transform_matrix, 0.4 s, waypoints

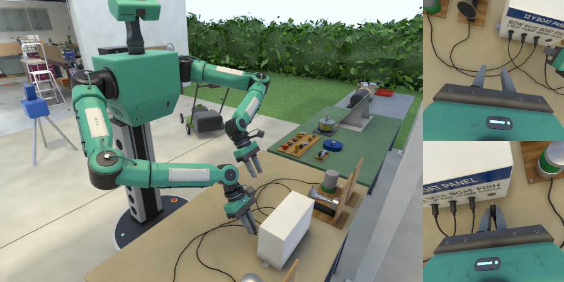R 745 -84 58, 55 1 -83, 0 -100 -1, 12. L 632 115 136, 55 0 -84, 0 -100 1, 34. Base. Camera 1044 -608 696, -60 66 -45, 75 66 -2
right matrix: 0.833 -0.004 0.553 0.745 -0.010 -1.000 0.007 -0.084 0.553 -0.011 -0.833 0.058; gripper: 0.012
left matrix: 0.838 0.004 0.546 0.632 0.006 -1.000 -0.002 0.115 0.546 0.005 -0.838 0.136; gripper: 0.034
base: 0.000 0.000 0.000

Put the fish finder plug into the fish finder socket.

right matrix: 0.835 0.000 0.550 0.761 -0.007 -1.000 0.011 -0.085 0.550 -0.013 -0.835 0.055; gripper: 0.000
left matrix: 0.838 0.000 0.545 0.632 0.000 -1.000 0.001 0.115 0.545 -0.001 -0.838 0.136
base: 0.000 0.000 -0.001
